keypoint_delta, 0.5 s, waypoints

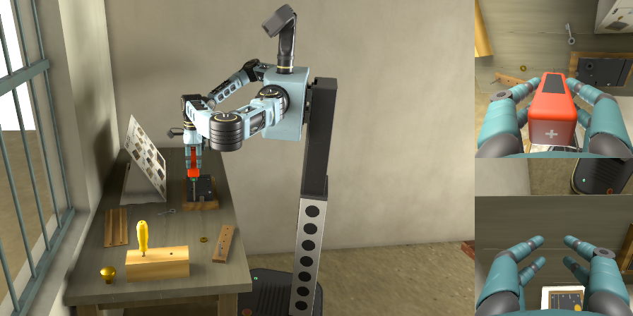R -139 729 1803, -1 100 1, 13 1 -99, 28, tips 19 -22 131, 19 22 131, -19 22 131, -19 -22 131. L -148 582 1276, 0 100 -1, -15 1 99, 33, tips 19 24 130, 19 -26 131, -19 -27 131, -19 23 130. Base. Camera 830, 1 40 92, 100 -2 0

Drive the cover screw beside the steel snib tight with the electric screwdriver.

R500500501499500504501500495t500499500i500500500m500500500r500500500 L546503606503499488498500517t499461477i500555455m500556455r500448458 B500500500
